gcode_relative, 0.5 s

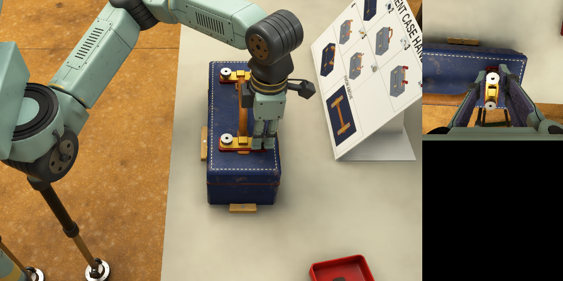R 659 14 963, 0 0 -100, -3 -100 0, 22. Base. Camera 521 -524 1639, 4 62 -78, 100 -8 -1

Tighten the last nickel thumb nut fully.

G91 G1 X-0.6 Y-0.8 Z0.5 A-0.1 B0.0 C29.1 S37.4
